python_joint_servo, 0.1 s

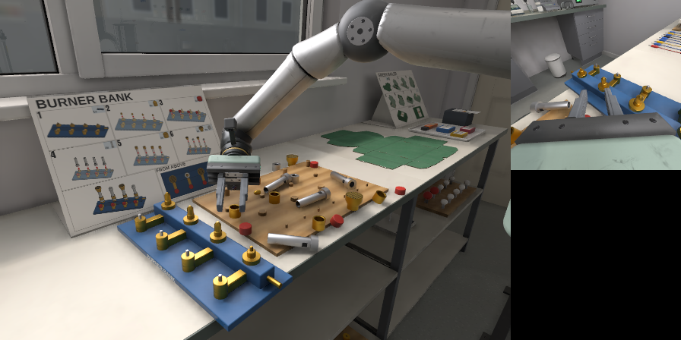R joints 54 76 -2 59 53 96 36, 498 -352 82, 36 85 -38, 92 -38 1, 32. Torso joints 543. Base. Camera 655 156 358, -35 -86 -36, -93 37 1
arm.servo_j([0.947, 1.320, -0.031, 1.024, 0.925, 1.674, 0.632])
arm.gripper.move(0.032)
torso.move(0.543)
base.move(0.000, 0.000, 0.000)

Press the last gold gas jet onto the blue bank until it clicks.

arm.servo_j([0.894, 1.315, -0.133, 0.894, 0.722, 1.711, 0.553])
